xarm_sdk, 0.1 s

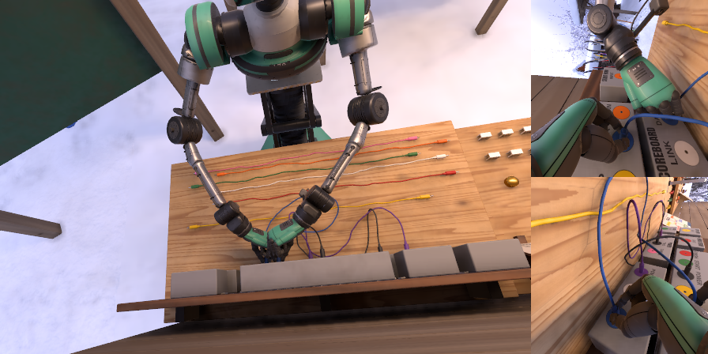R 662 -146 51, 77 -10 -63, -3 98 -19, 0, tips 17 40 124, 17 62 125, 7 45 63, -10 43 56, -22 42 51. L 670 -82 163, 75 -19 -64, 1 96 -28, 0, tips 16 -38 124, 16 -60 126, 6 -45 62, -10 -43 56, -22 -42 51. Base. Camera 751 26 1021, -37 -14 -92, 8 98 -18
right.set_servo_cartesian([661.8, -146.2, 50.6, -163.4, 48.9, -165.7])
right.set_gripper_position(0)
right.move_thumb(17.3, 40.4, 124.0)
right.move_index(16.6, 61.8, 124.9)
right.move_middle(6.8, 45.3, 63.2)
right.move_ring(-10.1, 42.6, 55.9)
right.move_little(-21.7, 41.6, 51.0)
left.set_servo_cartesian([670.4, -81.6, 163.2, -156.3, 46.0, -163.2])
left.set_gripper_position(0)
left.move_thumb(16.4, -38.0, 124.0)
left.move_index(16.4, -59.6, 125.5)
left.move_middle(6.1, -44.6, 62.4)
left.move_ring(-9.7, -42.6, 55.8)
left.move_little(-22.2, -42.1, 50.5)
base.move(0.0, 0.0, 0.0)

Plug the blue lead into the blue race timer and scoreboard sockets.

right.set_servo_cartesian([671.7, -149.1, 50.0, -163.3, 49.2, -166.9])
right.move_thumb(19.8, 76.1, 104.2)
right.move_index(22.4, 26.1, 105.4)
right.move_middle(6.7, 45.2, 63.5)
right.move_ring(-10.2, 42.8, 55.4)
right.move_little(-21.4, 41.6, 51.2)
left.set_servo_cartesian([677.4, -79.9, 161.3, -156.3, 46.2, -162.7])
left.move_thumb(19.7, -74.3, 104.3)
left.move_index(23.1, -22.4, 104.5)
left.move_middle(6.0, -44.6, 62.3)
left.move_ring(-9.8, -42.7, 55.7)
left.move_little(-21.9, -42.1, 50.4)
